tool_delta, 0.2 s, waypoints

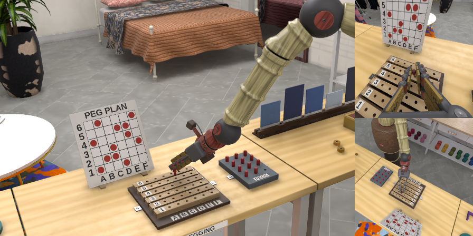R -47 764 1294, -59 66 47, 62 1 78, 11. Camera 851, -2 41 91, 100 5 0

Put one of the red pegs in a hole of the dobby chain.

R497502502500500500489
